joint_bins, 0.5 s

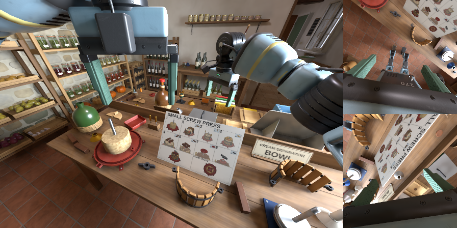R joints 124 17 -85 45 -88 107 -88, 633 -207 405, 0 -2 -100, 89 45 0, 110. L joints 139 19 -70 94 122 -115 87, 360 61 542, 0 0 -100, 0 -100 0, 110. Torso joints 461. Base. Camera 168 0 636, 83 0 -57, 0 -100 0

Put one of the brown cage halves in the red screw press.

128 128 128 127 128 128 128 255 133 131 100 145 130 159 83 157 128 128 128 128
